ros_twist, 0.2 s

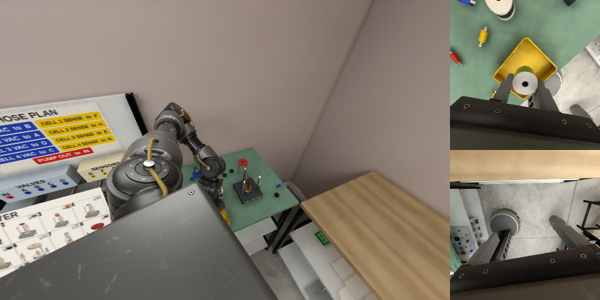R 421 -472 1320, 0 0 -100, 0 -100 0, 110. L 246 388 952, 5 2 -100, 30 -96 0, 45. Head 56 41. Camera 97 71 1634, 42 63 -65, 83 -56 0

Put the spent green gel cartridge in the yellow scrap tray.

right_twist: {linear: {x: 0.000, y: 0.000, z: 0.000}, angular: {x: 0.00, y: 0.00, z: 0.00}}
right_gripper: {position: 0.110}
left_twist: {linear: {x: -0.006, y: 0.000, z: -0.010}, angular: {x: 0.00, y: 0.00, z: 0.00}}
left_gripper: {position: 0.035}
head: {pan: 0.00, tilt: 0.00}
